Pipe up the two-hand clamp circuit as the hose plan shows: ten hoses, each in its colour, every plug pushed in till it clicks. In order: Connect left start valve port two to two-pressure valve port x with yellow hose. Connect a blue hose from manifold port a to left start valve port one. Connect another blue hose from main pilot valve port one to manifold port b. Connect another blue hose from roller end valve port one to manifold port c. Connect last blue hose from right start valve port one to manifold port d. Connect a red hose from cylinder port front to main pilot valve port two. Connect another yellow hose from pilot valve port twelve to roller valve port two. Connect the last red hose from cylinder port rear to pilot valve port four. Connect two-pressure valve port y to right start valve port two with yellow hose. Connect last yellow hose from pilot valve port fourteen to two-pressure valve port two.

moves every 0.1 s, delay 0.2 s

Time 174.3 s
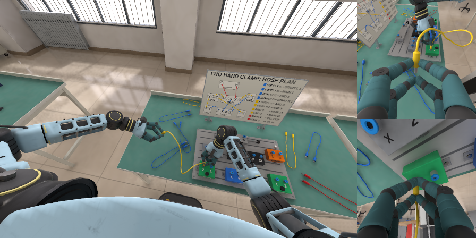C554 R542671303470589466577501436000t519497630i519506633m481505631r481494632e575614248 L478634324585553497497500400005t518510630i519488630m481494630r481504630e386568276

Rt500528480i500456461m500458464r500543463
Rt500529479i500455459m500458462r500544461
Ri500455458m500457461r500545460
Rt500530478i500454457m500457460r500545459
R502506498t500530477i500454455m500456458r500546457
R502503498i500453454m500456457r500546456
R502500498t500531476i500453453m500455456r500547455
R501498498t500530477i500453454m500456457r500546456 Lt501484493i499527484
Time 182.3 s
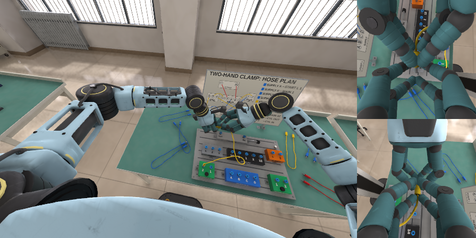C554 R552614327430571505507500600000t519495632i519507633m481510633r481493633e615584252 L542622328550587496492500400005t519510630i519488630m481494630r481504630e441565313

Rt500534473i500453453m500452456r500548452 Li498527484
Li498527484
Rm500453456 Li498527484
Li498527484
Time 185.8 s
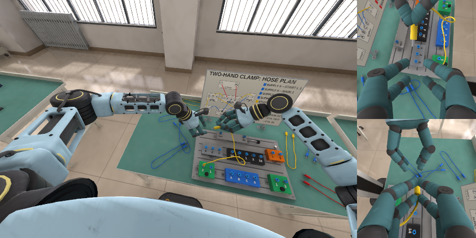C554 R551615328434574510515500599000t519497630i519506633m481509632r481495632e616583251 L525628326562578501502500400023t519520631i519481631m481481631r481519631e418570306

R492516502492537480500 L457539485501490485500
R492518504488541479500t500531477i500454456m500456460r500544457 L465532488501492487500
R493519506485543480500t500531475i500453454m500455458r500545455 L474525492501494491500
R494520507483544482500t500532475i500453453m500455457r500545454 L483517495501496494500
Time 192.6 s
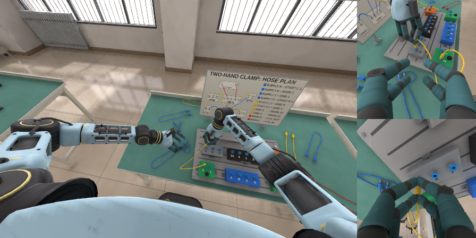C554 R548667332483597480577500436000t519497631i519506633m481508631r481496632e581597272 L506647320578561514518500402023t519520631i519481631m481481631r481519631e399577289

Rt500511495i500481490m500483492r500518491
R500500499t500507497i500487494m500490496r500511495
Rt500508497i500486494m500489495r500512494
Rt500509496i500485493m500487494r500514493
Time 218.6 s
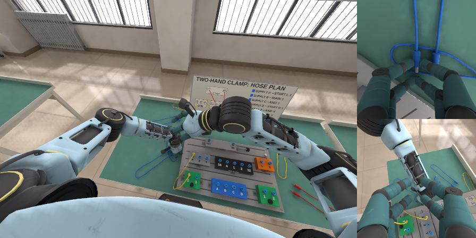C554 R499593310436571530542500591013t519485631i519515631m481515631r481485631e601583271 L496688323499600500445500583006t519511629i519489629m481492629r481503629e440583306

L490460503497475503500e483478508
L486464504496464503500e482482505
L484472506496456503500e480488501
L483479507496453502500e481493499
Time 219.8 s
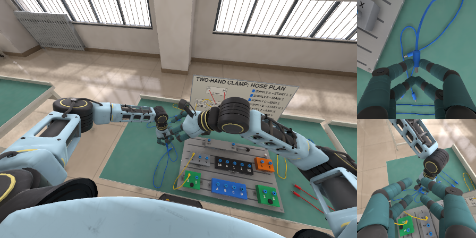C554 R498595311436571530542500591013t519485631i519515631m481515631r481485631e601584272 L479664332508598485412500453006t519511629i519489630m481492629r481503629e418572305

R479549525 L468487521486462486500
R477556530 L469488519487468484500
R476560532 L474491514490476486500
R476560532e469514506 L481493510494483489500
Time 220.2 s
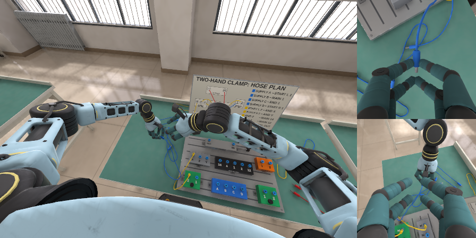C554 R490613321436571529542501591013t519485631i519515631m481515631r481485631e594590272 L468659340536591478448500415006t519511629i519489630m481492629r481503629e408572299

R478556528 L490496504497490494500
R482549525 L497498501
R487538518
R491526513 L501499499
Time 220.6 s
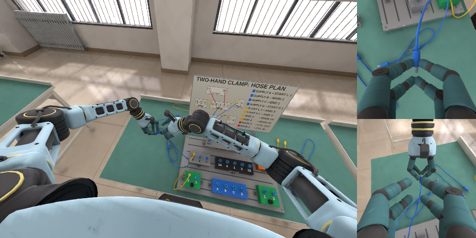C554 R483631331436571529541501591013t519485631i519515631m481515631r481485631e583595274 L464658342545587479459500409006t519511629i519489630m481492629r481503629e404573295

R496514506
R499505502
hold
hold
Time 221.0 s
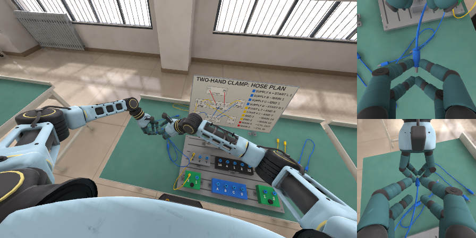C554 R480638334436571529542500591013t519485631i519515631m481515631r481485631e578596274 L464658342545587479459500409006t519511629i519489630m481492629r481503629e404573295

hold
hold
L501499498
R502499499 L502499498
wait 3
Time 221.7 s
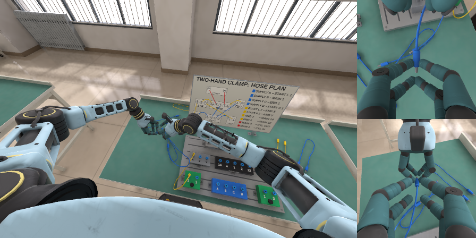C554 R480638335436571530542500591013t519485631i519515631m481515631r481485631e578596274 L464658342545587479458500409006t519511629i519489630m481492629r481503629e404573295

hold
R497505500
R494510502500499500500
R490517504
R489520505
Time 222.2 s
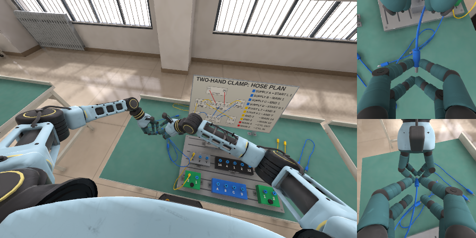C554 R479639335436571530542500591013t519485631i519515631m481515631r481485631e577596274 L464658342545587479458500409006t519511629i519489630m481492629r481503629e404573296

R489518504
R491514503
R493511502
R494509501
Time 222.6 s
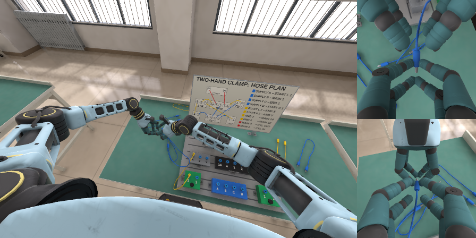C554 R475646337435571529541500591013t519485631i519515631m481515631r481485631e571597275 L464658342545587479458500409006t519511629i519489630m481492629r481503629e404573295

R496505500
hold
hold
Rt500504500i500496500m500496500r500505500
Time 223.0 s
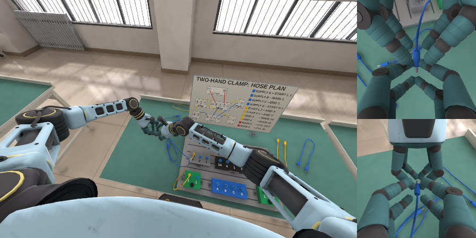C554 R473649338435571529541500591013t519485631i519515631m481515631r481485631e568598275 L464658342545587479458500409006t519511629i519489630m481492629r481503629e404573295

hold
Rt500504500i500496500m500496500r500505500
Rt500504500i500496500m500496500r500505500
Rt500504500i500496500m500496500r500505500
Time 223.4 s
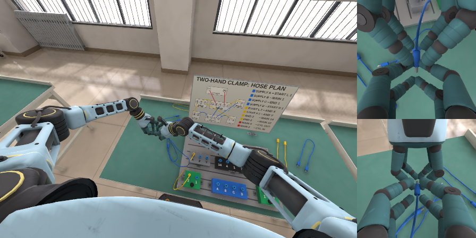C554 R473649338435571529541500591006t519489631i519511631m481511631r481490631e568598275 L464658342545587479458500409006t519511629i519489630m481492629r481503629e404573296

Rt500504500i500496500m500496500r500505500
Rt500504500i500496500m500495500r500506500
Rt500504500i500496500m500494499r500506499
Rt500505500i500495500m500493499r500507499
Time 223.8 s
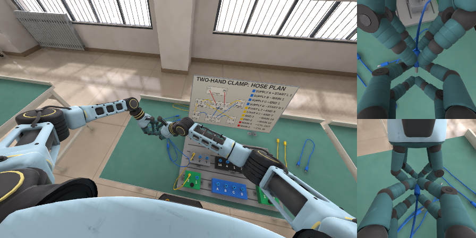C554 R473649338436571529541500591000t519493631i519508631m481510632r481492632e568598275 L464658342545587479458500409006t519511629i519489630m481492629r481503629e404573295

Rt500505500i500494500m500497499r500503499
Rt500505499i500493499r500503498
Rt500505498i500492497m500491497r500510496
Rt500516491i500475485m500474486r500527485
Rt500527481i500461469m500459470r500541469
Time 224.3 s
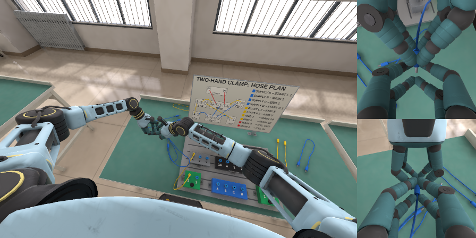C554 R473649338436571529541500591000t519496632i519506632m481509632r481493633e568598275 L464658342545587479458500409006t518511629i519489630m481492629r481503629e404573295

Rt500534473i500454454m500452455r500549453
Ri500454454m500452454
hold
Rm500453455
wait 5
Lt500487494i500523488m500520489r500481488
Lt500494498i500511496m500510496r500491496
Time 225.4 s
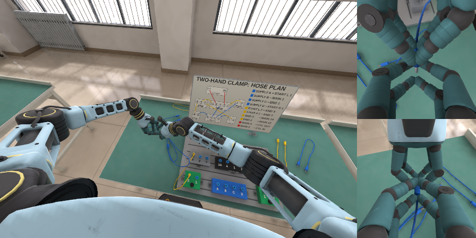C554 R473649338436571529541500591000t519498630i519506632m481508632r481494632e568598275 L464658342545587479458500409006t518511629i519489630m481492629r481503629e404573295

Lt500501500i500499500m500499500r500501500
Lt500503500i500497500m500497500r500503500
Lt500504500i500496500m500496500r500504500
Lt500504500i500496500m500496500r500504500
Lm500496500r500504500
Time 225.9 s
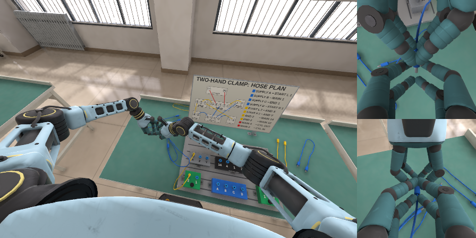C554 R473649338436571529541500591000t519498630i519506632m481508632r481494632e568598275 L465658342545587479458500409013t518514630i519485630m481489629r481506629e404573296

Lt500502501m500495501r500510501
Lt500502501i500498500m500495501r500510501
Lt500502501i500498501m500496501
Lm500497501r500505501
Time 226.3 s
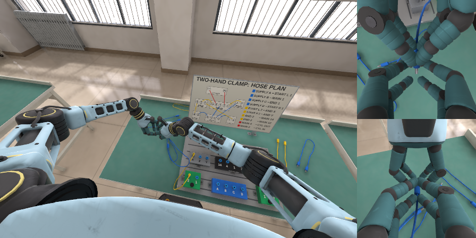C554 R473649338435571529541500591000t519498630i519506632m481508632r481494632e568598275 L464658342545587479458500409018t518517630i519483630m481484630r481515630e404573295

Lm500498501
hold
R506497496 L496495501t500501500
R514494492 L490490504500501500500m500499500r500501500
R528490486e532499494 L493491505503508505500
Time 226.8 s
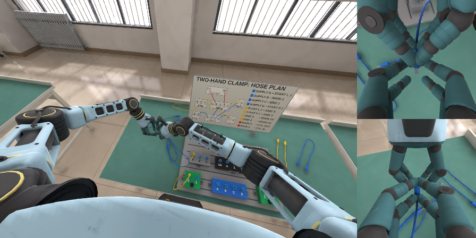C554 R473649338436571529541500591000t519498630i519506632m481508632r481494632e569598275 L464657342545587479458500409021t518518631i519481631m481482631r481518631e404573295

R541485480 L504499502507519511500
R550482476 L519511498511530516500e528497521
R554481475 L530520494515537518500e537500524
R546483477 L536527492518541517500e541504522
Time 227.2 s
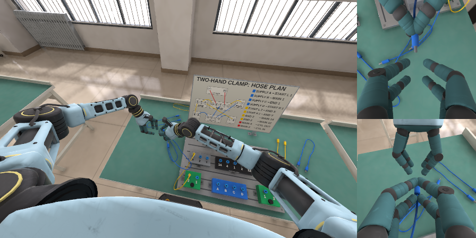C554 R486644332436571530542500591000t519498630i519506632m481508632r481494632e584598271 L464657343532592478441501419022t518519631i519481631m481481631r481519631e408572299

R535487482t500531475 L537531491519544514500e542508517
R520492488 L535535492518542510500
L533539493516539507500
R502499498 L526538495512529504500
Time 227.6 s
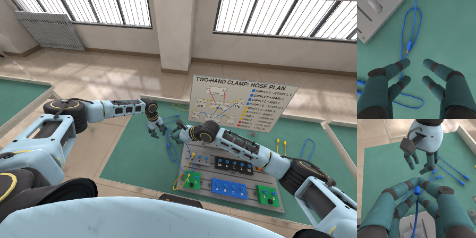C554 R499640326436570530542500591000t519498630i519506632m481508632r481494632e596595264 L474667342507599487411500454022t518519631i519481631m481481631r481519631e421574306

L518532496508517501500
L509521497504507500500
hold
L500503498501501500500
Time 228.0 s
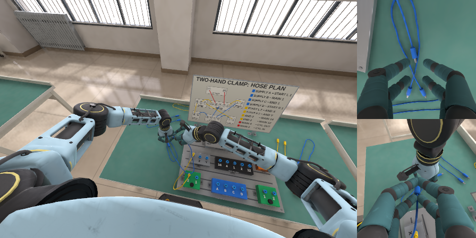C554 R500639325435571529541500591000t519498630i519506632m481508632r481494632e597595264 L482680341500600499401500484022t518519631i519481631m481481631r481519631e431580306

hold
L500500499
hold
hold
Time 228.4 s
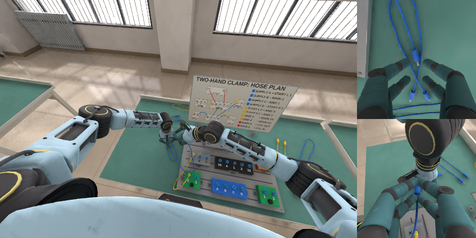C554 R500639326435571529541500591000t519498630i519506632m481508632r481494632e597595264 L483681341500600500401500486022t518519631i519481631m481481631r481519631e432581306

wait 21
L499503499500495500500
L498507500500490500500
L497512501500485500500
L497514501500483500500
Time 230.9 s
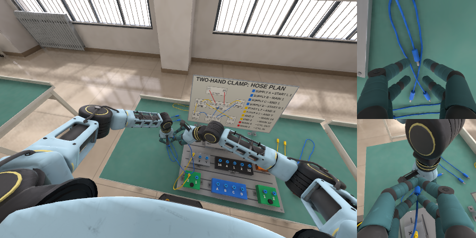C554 R500639326435571529541500591000t519498630i519506632m481508632r481494632e597595264 L483682341500600500402500482022t518519631i519481631m481481631r481519631e432582306

L497515501501485500500
L498514500501489500500
L499512499
L499510499t500496500i500505500m500505500r500495500
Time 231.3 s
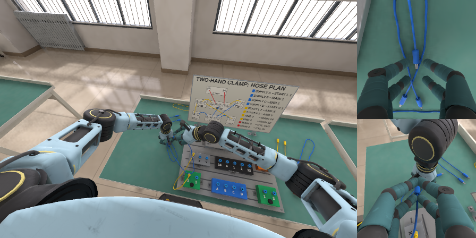C554 R500639326435571529541500591000t519498630i519506632m481508632r481494632e597595264 L482687342500600500407500464022t518519631i519481631m481481631r481519631e435585304

L500506499
L499505499t500496500m500505500
Lt500496500i500499500m500505500r500495500
Lt500496500m500505500r500495500
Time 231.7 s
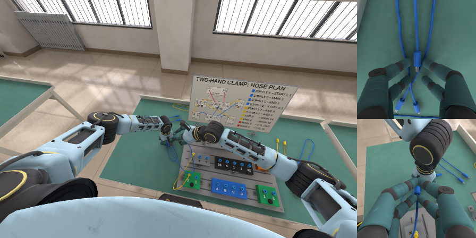C554 R500639326435571529541500591000t519498630i519506632m481508632r481494632e597595265 L482690342500600500408500461016t518516631i519484631m481484631r481515631e436587304

Lt500496500m500505500r500495500
Lt500496500i500497501m500506500r500495500
Lt500496500m500501499r500495500
Lt500495500m500501499r500495500
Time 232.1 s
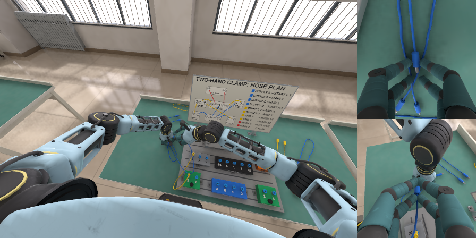C554 R500639326435571529541500591000t519498630i519506632m481508632r481494632e597595265 L482690342501600500408501461012t518512631i519484630m481487632r481510631e436587304

Lt500495500r500495500
Lt500501500r500495500
Lm500501500r500495500
Lt500496498i500503500m500507498r500495498
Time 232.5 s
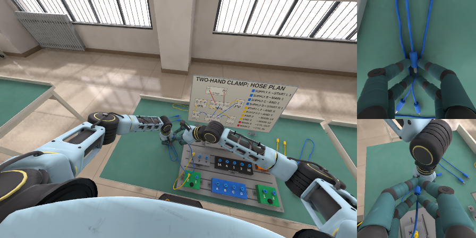C554 R500639326435571529541500591000t519498630i519506632m481508632r481494632e597595265 L482690342500600500408501461009t518508631i519483630m481486631r481505631e436587304

Lt500488495i500513496m500517493r500486492
Lt500491497i500509498m500513495r500491494
Lt500495498i500505499m500507497r500496497
L497502498
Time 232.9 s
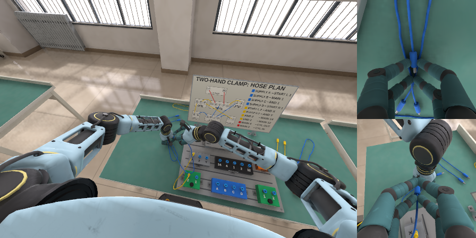C554 R500639326435571529541500591000t519498630i519506632m481508632r481494632e597595265 L482690342501600500408501461006t518506630i519484629m481489631r481500630e436587304

L497494498
R500498499 L498483498500500501500e492488506
R501491498499501498500 L500468498499499500500e485480509
R503481495498503496500 L501455497m500507497e480474510
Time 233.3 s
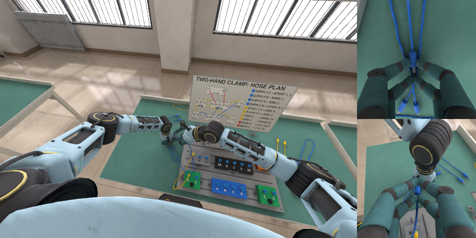C554 R500639326435571529541500591000t519498630i519506632m481508632r481494632e597595264 L482689342500600500408500461004t518504629i519484630m481489630r481501630e434585304

R506466491496507493500 L501441496497497499500t500498500i500503499m500508497r500493497e475469509
R511455488494511489500 L501429495496496499500t500500502i500500502m500503501r500499501e473465507
R519449480489518484500 L502421495495495498500t500502502r500503501e473462505
R528450473485525479500m500453455 L502417494495495498500t500502502i500500502m500504501r500502501
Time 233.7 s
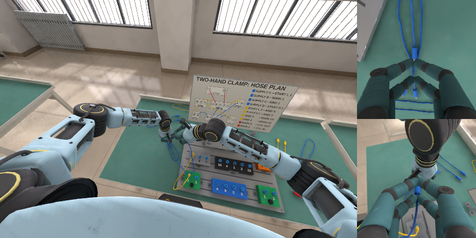C554 R502631324441575530546501589000t519498630i519506632m481508632r481494632e599591266 L482672341501600499409500459000t518502629i519488629m481489630r481501630e425574307

R537460467481531478500m500455456 L503416493495494498500i500503501m500506500
R540472465480533479500t500530477i500455457m500456459r500545457 L503420491494493498500i500504500m500506499
R529485475485523486500t500530476i500455456r500545456 L503446492i500505500m500505499
R515493487492511492500t500531476i500454455m500455457r500546455 Li500505500
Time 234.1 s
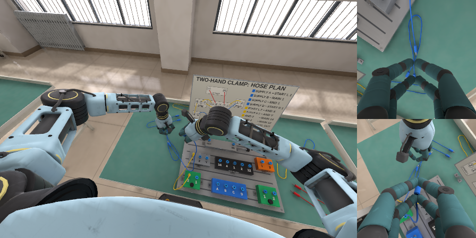C554 R513616315470591528571501570000t519498630i519506632m481506631r481495632e598585272 L483643339504600494412501452000t518504631i519488631m481491632r481505631e416562307

Rt500531475i500454454m500455456r500546453 Li500505500
R501500499 Lt500499499r500497499
Rr500546454 L500499499499500500500t500496498i500504498m500507497r500494497
Lt500496498
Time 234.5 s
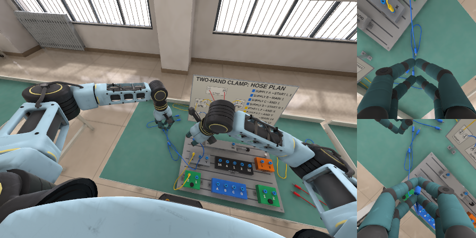C554 R519613310483596523581500559000t519498630i519506632m481506631r481495632e597584274 L484633338505599491414500449000t518505632i519492632m481492632r481506632e415560307

Li500504498m500508497
Li500505498r500494498
hold
Lm500507497
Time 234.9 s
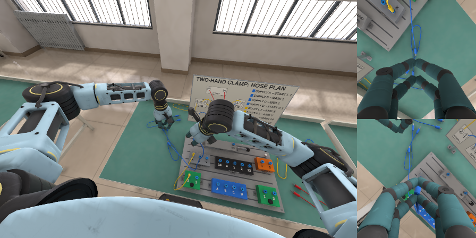C554 R519613310483596522581500559000t519498630i519506632m481506631r481495632e597584274 L484633337506599490414500449000t518504631i519492631m481493632r481505631e415560307

Lr500494497
Lm500506497
Li500504498
hold
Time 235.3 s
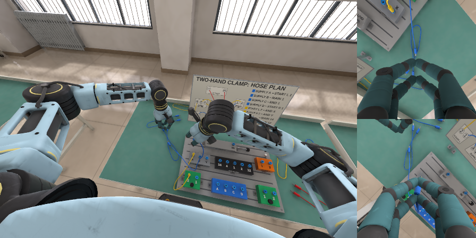C554 R519613310483596522581500559000t519498630i519506632m481506631r481495632e597584274 L484633337506599490414500449000t518504631i519492631m481493632r481505632e415560307

Lr500495498
Lm500506497
hold
hold
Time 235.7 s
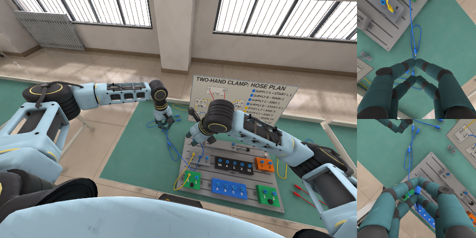C554 R519613310483596522581500559000t519498630i519506632m481506631r481495632e597584274 L484633337505599490414500449000t518504631i519492631m481493632r481505631e415560307

Lr500496497
Lm500505497
hold
Lt500498499
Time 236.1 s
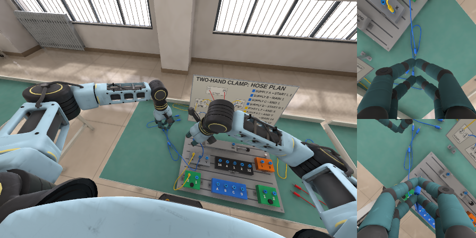C554 R519613310483596522581500559000t519498630i519506632m481506631r481495632e597584274 L484633337505599490414500449000t518504631i519492631m481493631r481506631e415560307

Lr500496498
hold
hold
hold
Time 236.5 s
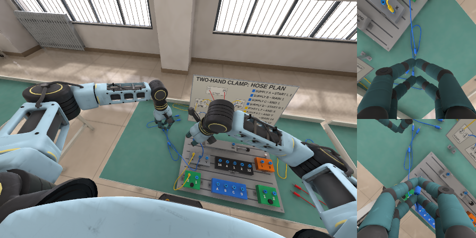C554 R519613310483596522581500559000t519498630i519506632m481506631r481495632e597584274 L484633337505599490414500449000t518505631i519492631m481493631r481506630e415560307

Lm500504498
hold
hold
Li500503498
hold
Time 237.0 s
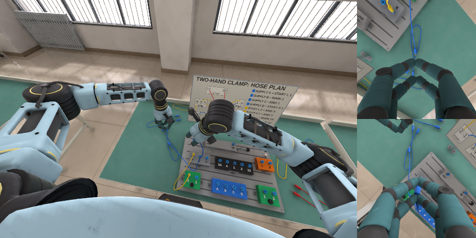C554 R519613310483596522581500559000t519498630i519506632m481506631r481495632e597584274 L484633337505599490414500449000t518505631i519492631m481493631r481506630e415560307

hold
Lr500497498
hold
hold
Lr500497499
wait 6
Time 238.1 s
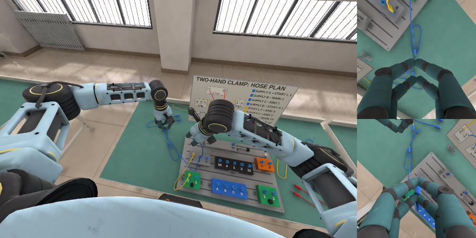C554 R519613310483596522581500559000t519498630i519506632m481506631r481495632e597584274 L484633337505599490414500449000t518504631i519491631m481493631r481506630e415560307

hold
hold
hold
hold
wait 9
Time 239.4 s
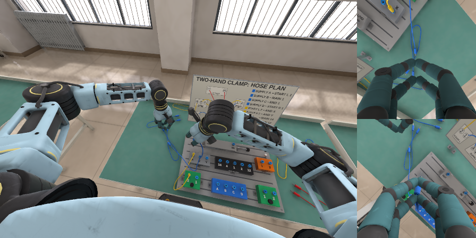C554 R519613310483596522581500559000t519498630i519506632m481506631r481495632e597584274 L484633337505599490414500449000t518504631i519491631m481493631r481506630e415560307

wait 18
Rm500455457
hold
hold
hold
hold
hold
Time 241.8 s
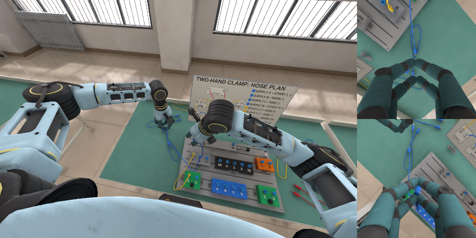C554 R519613310483596522581500559000t519498630i519506632m481506631r481495632e597584274 L484633337505599490414500449000t518504631i519491631m481493631r481506630e415560307

hold
hold
hold
hold
hold
hold
hold
hold
hold
hold
hold
hold
hold
hold
Lm500503499
hold
hold
hold
Lm500504498
hold
hold
hold
hold
hold
hold
hold
hold
hold
hold
hold
hold
hold
hold
hold
hold
hold
Lm500503499
hold
hold
hold
hold
Lm500503498
hold
hold
hold
hold
hold
hold
Lm500504499
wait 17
L500509500501499500500t500499499m500503499r500498499
L499521501502498501500t500504500i500499500m500497500r500504500
L499538502503497502500t500512500i500492500m500489500r500512500
L498553504504496502500t500515501i500488501m500485501r500516501
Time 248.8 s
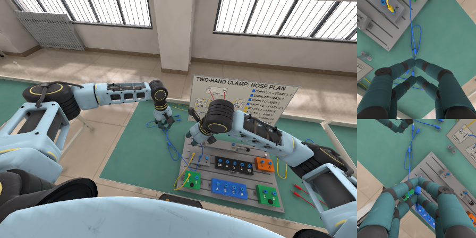C554 R519613310483596522581500559000t519498630i519506632m481506631r481495632e597584274 L483635338505599491414500449000t518505631i519491630m481493631r481506630e416561307

L498566505505495502500r500513501
L497574506505495502500t500506500i500494500m500493500r500507500e522531499
L497572505505496503500i500498500m500498500r500502500e525531498
L497564504505496502500e525529497
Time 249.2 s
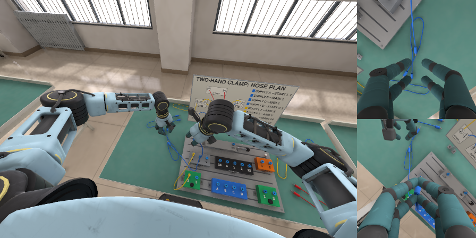C554 R519613310483596522581500559000t519498630i519506632m481506631r481495632e597584274 L483658340502600495417499444023t518520631i519480631m481479632r481521631e422571307

L498549503m500501500r500499500
L498535501503498501500
L499519500t500499500m500501500r500499500
L499508499502500500500i500501500m500501500
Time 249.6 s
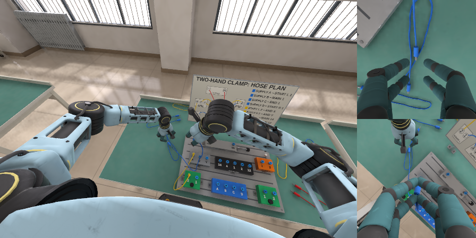C554 R519613310483596522581500559000t519498630i519506632m481506631r481495632e597584274 L482678342500600499419499441024t518520631i519480631m481479631r481521631e429580306

L500502499m500501500r500499500
Lm500501500r500499500
Lm500501500
hold
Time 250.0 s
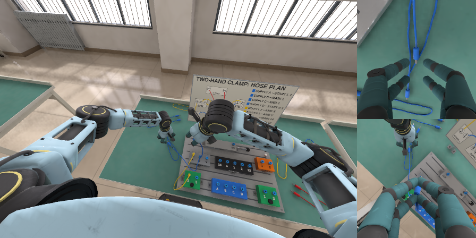C554 R519613310483596522581500559000t519498630i519506632m481506631r481495632e597584274 L482680342500600500419500441022t518519631i519481631m481480631r481520631e430581306

hold
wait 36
L501506498
L501513498
L501518498
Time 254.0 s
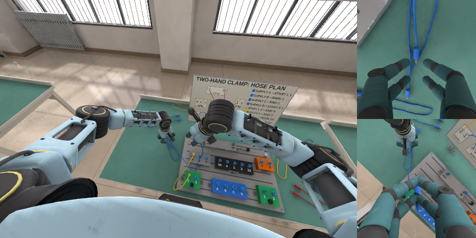C554 R519613310483596522581500559000t519498630i519506632m481506631r481495632e597584274 L482680342500600500419500441022t518519631i519481631m481481631r481519631e431581305

L500517498500499500500
L501515498
L500511498
L500507498
